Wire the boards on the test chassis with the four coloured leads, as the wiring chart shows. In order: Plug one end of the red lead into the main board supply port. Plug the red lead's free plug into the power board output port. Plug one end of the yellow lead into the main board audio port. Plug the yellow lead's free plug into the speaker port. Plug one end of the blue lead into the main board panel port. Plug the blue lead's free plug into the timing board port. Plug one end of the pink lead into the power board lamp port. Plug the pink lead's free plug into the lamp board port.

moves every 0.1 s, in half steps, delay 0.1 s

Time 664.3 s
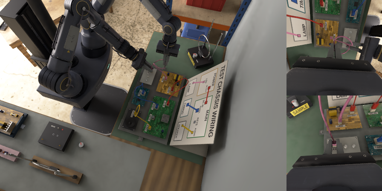C564 R504748413572565476468500405013e423642425 L521719403494598480405501531002e472624458

R500500498500500502500
R498498498501500504500
hold
hold
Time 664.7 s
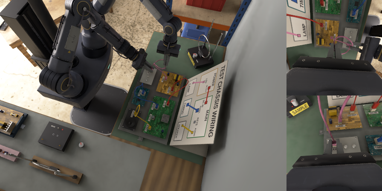C564 R504749413571566476468500405013e423642424 L522720403494598480405500531002e472624458

hold
hold
R498496498500498502500
hold
R498494498500500502500
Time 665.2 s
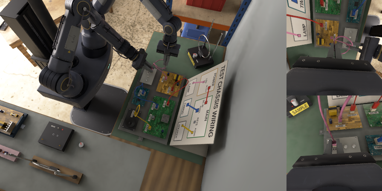C564 R504749413571566476468500405013e423642424 L522719403494598480405500531002e472624458

hold
hold
hold
hold
R498494498500500498510 L498500500500500500511
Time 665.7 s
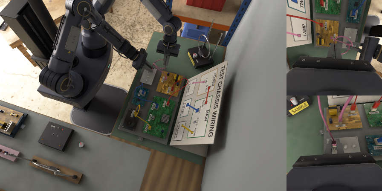C564 R504749413570568477469499405013e424641423 L522719403494598480405500531002e472624458

R498494498500500498507
hold
L496498497
hold
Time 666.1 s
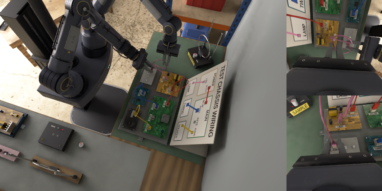C564 R505748413570567477469500405021e424641423 L522719403494598480405500531013e472624458

hold
hold
hold
R496500499
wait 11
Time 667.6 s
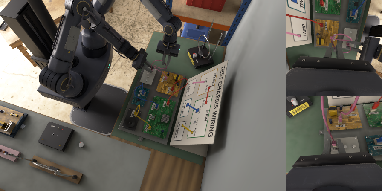C564 R504748413570567477469500405020e423641423 L521719403494598480405500531013e472624458

hold
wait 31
R477480503500500500530 L498474500500500500537
R455456503 L498444502
R437430487 L499414510
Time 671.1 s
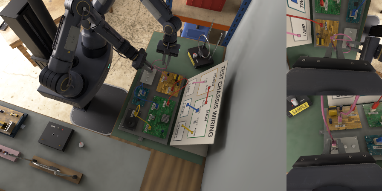C564 R503747413570567477469500405020e422640423 L522718403493598480405500531013e472624459

R431414463 L501400520
R438408444 L505400535
R445410433e441420408 L509402550
R459426435e450438414 L509412564
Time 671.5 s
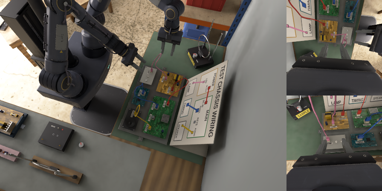C564 R490730407570567477469500405050e410623410 L522698408494598480405500532046e465619463

R470442445500500502500e463454422 L510420570
R480460461e475470438 L510436566
R486472474 L508452554
R492486487 L505468537
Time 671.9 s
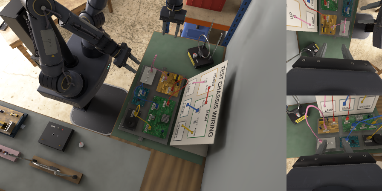C564 R483717396570568477469500405050e401612393 L525681422494598480405500531050e459616470

L502478525
L500488514
hold
hold
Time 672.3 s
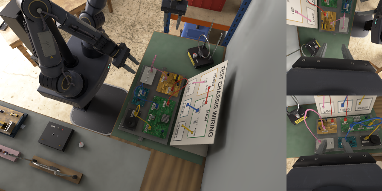C564 R482715394570568477469499405050e400611390 L526676428494598480405500531050e458616472

hold
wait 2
L496500497
hold
hold
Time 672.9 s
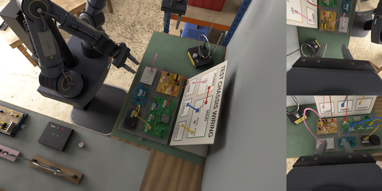C564 R482716394570568477469499405050e400611391 L526676428494598480405500531050e458616472

hold
hold
hold
hold
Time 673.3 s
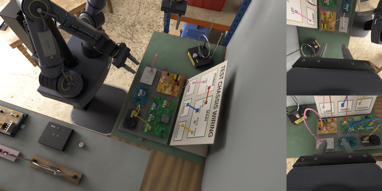C564 R482716394570568477469499405050e400611391 L526677428494598480405500531050e458616472

hold
hold
hold
